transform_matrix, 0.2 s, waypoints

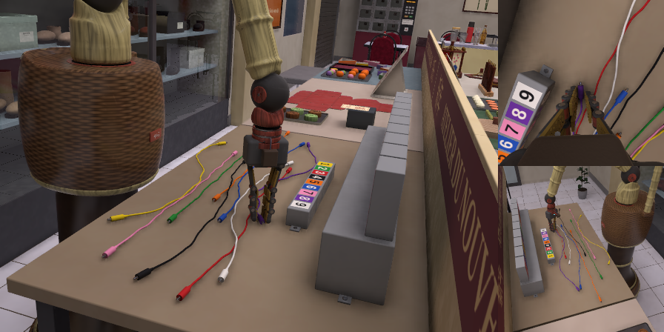R 573 -177 20, 0 0 -100, -85 -53 0, 16. Base. Camera 839 -1136 486, -28 90 -34, 94 32 7
matrix: 0.525 -0.851 0.001 0.573 -0.851 -0.525 -0.001 -0.177 0.001 -0.001 -1.000 0.020; gripper: 0.016
base: 0.000 0.000 0.000

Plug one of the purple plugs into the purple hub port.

matrix: 0.527 -0.850 0.005 0.571 -0.850 -0.527 -0.001 -0.177 0.004 -0.004 -1.000 0.019; gripper: 0.000
